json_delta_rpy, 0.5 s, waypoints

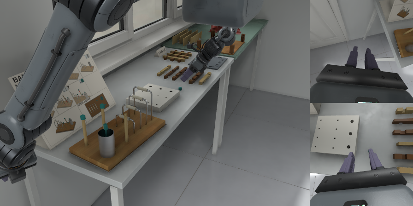R 275 -389 892, 61 13 -78, 20 -98 0, 44. L 340 575 977, 58 -27 -77, -42 -91 0, 25. Base. Camera -256 928 1483, 42 -78 -46, -88 -47 0

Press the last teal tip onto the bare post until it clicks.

{"right": {"position": {"x": 9.9, "y": -32.3, "z": -36.1}, "rotation": {"roll": 0.0, "pitch": 0.0, "yaw": -2.0}}, "left": {"position": {"x": 0.3, "y": 0.3, "z": 0.3}}}
